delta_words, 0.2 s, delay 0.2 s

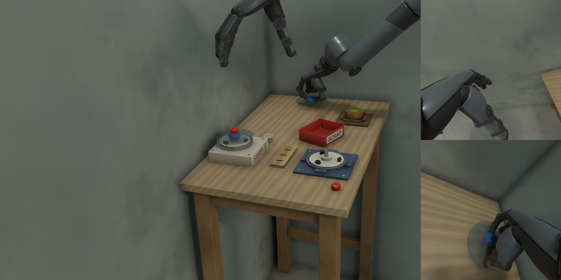R 299 590 1596, 0 100 0, -55 0 84, 15, tips 16 24 107, 26 68 109, 6 44 66, -13 40 58. L 64 218 854, 0 100 0, 100 0 0, 96, tips 17 13 122, 29 -106 123, 6 -107 125, -18 -107 121. Base. Camera 612, -4 41 91, 100 9 0

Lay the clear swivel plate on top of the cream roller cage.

R left 6 up 48 near 57 tipaway 0 close 15t501507498i499493497m500501496r500501499 L right 1 near 1 tipaway 0 B500500500
